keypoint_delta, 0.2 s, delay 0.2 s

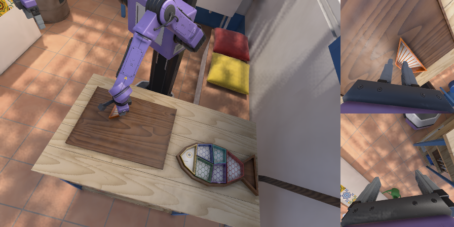R -575 657 864, 0 100 0, 77 0 -63, 94. L -102 802 468, -5 99 13, -40 -14 91, 26. Base. Camera 879, 16 85 51, 98 -19 0

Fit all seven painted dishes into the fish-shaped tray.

L499534502498500499498499499 B500500500
